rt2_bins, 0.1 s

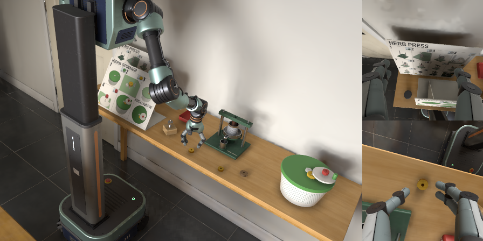R 227 -444 838, 0 1 -100, -30 95 1, 52, tips 0 -35 146, 12 34 147, -12 34 147. L 441 260 1162, 50 2 -87, 5 -100 0, 126, tips 0 75 145, 12 -74 147, -12 -74 147. Base. Camera -927 -1119 1862, 70 46 -55, 60 -79 10

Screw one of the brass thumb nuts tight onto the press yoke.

0 129 128 118 128 128 128 160 128 132 128 128 124 128 128 124 128 128 128 128 128 128 128 0 128 128 128 128 128 128 128 128 128 128 128 128
